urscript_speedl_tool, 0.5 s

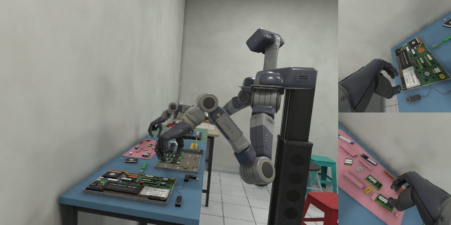R -74 341 1565, 0 100 -1, -100 0 5, 24, tips 15 27 124, 24 66 126, 6 66 125, -10 40 66, -22 39 60. L 18 249 788, 0 100 0, 100 0 2, 26, tips 15 -26 124, 23 -67 125, 7 -67 125, -10 -40 66, -22 -39 59. Base. Camera 404, 1 11 99, 100 -7 0

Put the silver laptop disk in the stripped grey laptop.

speedl(in_tool([-0.014, -0.063, -0.010, 0.00, 0.00, 0.35]), a=5) # right
rq_move(115) # right
set_thumb([0.000, -0.034, 0.000]) # right
set_index([0.000, 0.036, 0.001]) # right
set_middle([0.000, 0.036, 0.000]) # right
set_ring([0.000, 0.000, 0.000]) # right
set_little([0.000, 0.000, 0.000]) # right
speedl(in_tool([0.001, 0.000, 0.000, 0.00, 0.00, 0.00]), a=5) # left
rq_move(186) # left
set_thumb([0.000, 0.000, 0.000]) # left
set_index([0.000, 0.000, 0.000]) # left
set_middle([0.000, 0.000, 0.000]) # left
set_ring([0.000, 0.000, 0.000]) # left
set_little([0.000, 0.000, 0.000]) # left
set_base([0.000, 0.000, 0.000])
